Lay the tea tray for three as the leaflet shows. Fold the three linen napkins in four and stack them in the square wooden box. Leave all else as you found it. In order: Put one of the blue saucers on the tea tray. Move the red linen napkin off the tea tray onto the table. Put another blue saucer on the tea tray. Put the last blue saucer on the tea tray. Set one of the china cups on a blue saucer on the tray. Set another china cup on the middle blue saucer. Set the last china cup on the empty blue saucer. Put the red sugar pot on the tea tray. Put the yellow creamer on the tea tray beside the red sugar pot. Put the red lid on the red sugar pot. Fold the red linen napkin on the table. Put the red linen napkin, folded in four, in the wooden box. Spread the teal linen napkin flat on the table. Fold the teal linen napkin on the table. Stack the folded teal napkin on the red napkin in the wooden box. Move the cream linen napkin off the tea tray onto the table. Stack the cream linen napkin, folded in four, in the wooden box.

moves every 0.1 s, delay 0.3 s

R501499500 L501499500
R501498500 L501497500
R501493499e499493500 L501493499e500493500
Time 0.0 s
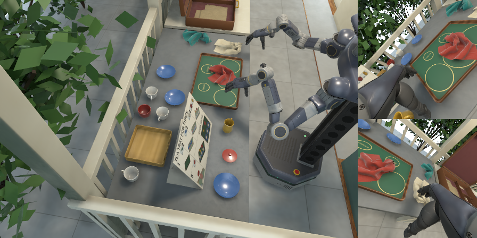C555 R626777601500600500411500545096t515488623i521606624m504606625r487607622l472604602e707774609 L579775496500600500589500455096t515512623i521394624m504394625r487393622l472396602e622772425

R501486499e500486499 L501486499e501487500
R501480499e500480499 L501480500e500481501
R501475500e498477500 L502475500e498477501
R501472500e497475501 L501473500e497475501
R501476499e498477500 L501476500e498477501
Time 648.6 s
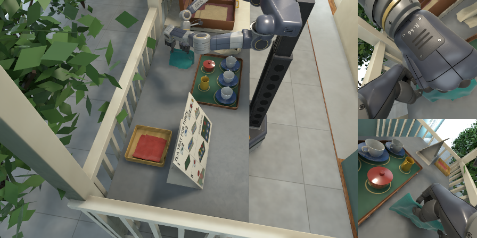C555 R509787598502600502499502400000t515540623i516555625m507545563r490543556l478542551e558704670 L483787602496599491497490401000t516461623i517446624m507455562r490457556l478458551e525709522

R504512516 L504512514504500501500
R504513516 L504513514504500501500
R503511515 L503511514505500501500
R503510513 L503510513505500500500
R503508509 L503508509503500500500
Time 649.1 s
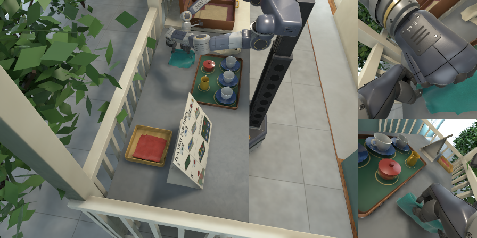C555 R511795608502600503499503400000t515540623i516555625m507545563r490543556l478542551e561707674 L484795612496600498497498400000t516461623i517446624m507455562r490457556l478458551e526716528

R502505506 L502505505
L501501502501500501500
hold
hold
hold
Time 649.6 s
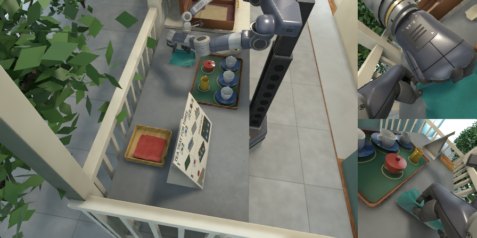C555 R511798612502600503498503400000t515540623i516555625m507545563r490543556l478542551e564710676 L485798616495600502497502400000t516461623i517446624m507455562r490457556l478458551e527721531

hold
R502501501 L502501501
R503504504 L502504503
R503507508 L503507507
R503510510e502506501 L503509510
R503511511e502506501 L503510512
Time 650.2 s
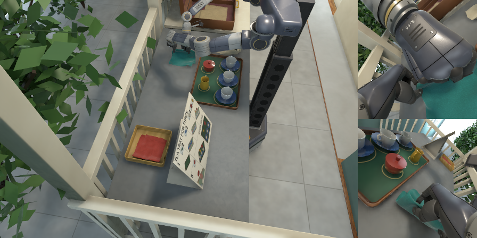C555 R512799613502600503499503400000t515540623i516555625m507545563r490543556l478542551e564711676 L485799617495600502497502400000t516461623i517446624m507455562r490457556l478458551e528722532

R503510512 L503510511
R503507509 L503507508500500500500
R502504504 L502504504
R501502501 L502502501
hold
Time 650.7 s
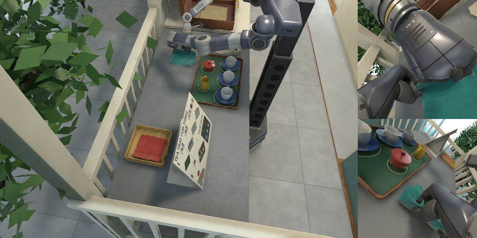C555 R513804619502600503498503400000t515540623i516555625m507545563r490543556l478542551e566714678 L486805622496600502497502400000t516461623i517446624m507455562r490457556l478458551e531726540

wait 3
Rt501507498
Rt501502499i501497499m500500502r500499502l500499501 Lt500498499i500501499m500500502r500501502l500501501
Rt500493500i499506500m500498504r500499503l501498503 Lt500507501i499493501m500501505r500503504l501502505
Rt500486501i499512501m499499509r500498508l501498507 Lt500512501i499487501m500501510r500502508l501502507
Rt500486501i499512501r500499505l500499504 Lt500512501i499488501m500501506r500501507l501502506
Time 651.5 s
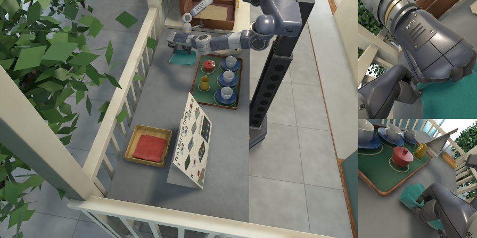C555 R513805619502600503499503400000t515540623i516555625m507545564r490543556l478542551e566715678 L486806623496600502497502400000t516461623i517446624m507455563r490457557l478458551e531726541

Rt500491501 Ll500501504
Rm500500502r500500502l500500502 Lm499500502r500500502
Rm500500502 Ll500500501
Rr500500502 Lr500500501
Rr500500502l501500501 Lm500500502
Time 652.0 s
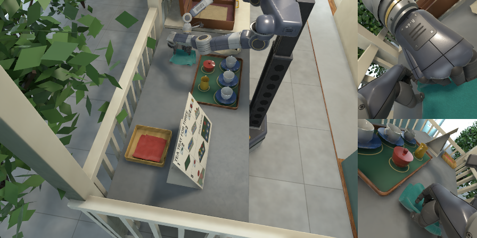C555 R513805619502600503499503400015t515525624i516568625m506544573r490541563l478539558e566715678 L486806623496600502497502400014t516474624i515433625m506457572r490460565l479461559e531726541

hold
Rr500499501
Rl500500501
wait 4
R501500499
hold
hold
R501499499
R501497499 L501496498t500501500i500499500
R501494499 L502492497
R501488499t500498500i500502500 L503485494t500502500i500498500
R501482499 L504478491e492484483
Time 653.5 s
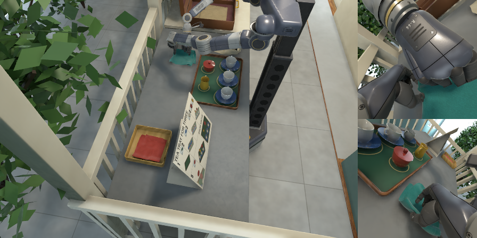C555 R513805619502600503499503400016t515525625i516568625m506544574r490540566l479539560e566715678 L487806623496600502497502400014t516474624i515432625m506457574r490460566l479461559e531726541

R501479499t500497500i500503500 L504474487t499503500i499497500e491480480
R499479498500501500500i499502500 L505475483500499499500t500503500e492481477
R496483497499502500500t500497500i499503500 L505479476500498499500t500503500i500497500
R493489496499504500500 L506486468500496499500
R491495495499506500500t500497500i500503500 L506492461499494499500t500502500i500498500
